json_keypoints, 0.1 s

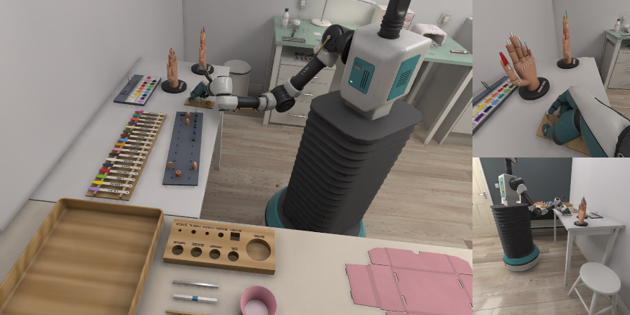R 508 -519 815, 57 -43 -70, -60 -80 0, 12, tips 15 28 124, 15 66 125, 7 43 74, -10 40 66, -21 39 60. Base. Camera 1001 570 1516, -43 -61 -66, -85 52 8
{"arm": {"points": [439.1, -467.4, 899.4, 517.2, -505.6, 815.0, 497.9, -531.5, 815.2], "thumb": [14.7, 27.5, 124.2], "index": [15.2, 66.1, 125.4], "middle": [6.7, 43.5, 74.3], "ring": [-9.7, 39.7, 65.9], "little": [-21.5, 38.8, 59.7]}, "base": [0.0, 0.0, 0.000]}

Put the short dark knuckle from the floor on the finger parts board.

{"arm": {"points": [436.6, -465.1, 902.5, 514.7, -503.2, 818.2, 495.3, -529.3, 818.3], "thumb": [14.9, 27.4, 124.2], "index": [14.5, 67.0, 125.0], "middle": [6.7, 43.4, 74.3], "little": [-21.3, 38.8, 59.8]}}
